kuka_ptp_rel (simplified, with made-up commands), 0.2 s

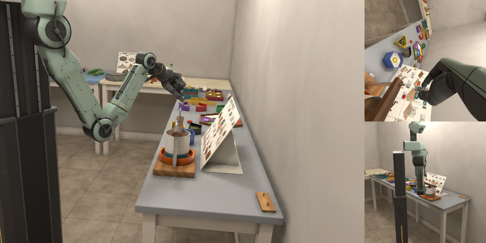R joints -76 20 124 -3 -88 -50, 250 574 299, 59 30 -75, -37 93 8, 4, tips 20 38 149, 22 69 151, 8 54 76, -13 52 67. Torso joints 731. Base. Camera 1039 -694 632, -50 82 -29, 84 54 5

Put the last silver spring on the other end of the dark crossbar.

PTP_REL {A1 -1.47, A2 -1.03, A3 -0.49, A4 -1.22, A5 1.87, A6 0.66}
GRIP(0.0)
